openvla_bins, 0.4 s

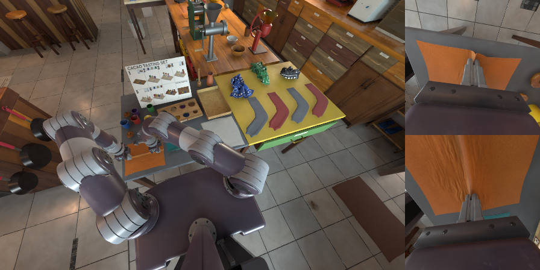R -296 102 896, -1 49 87, -28 -84 47, 2. L -474 145 872, -1 49 87, -26 -84 47, 2. Base. Camera 845, 0 -49 -87

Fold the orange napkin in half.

128 117 113 128 128 128 0 128 118 113 128 128 128 0 128 128 128
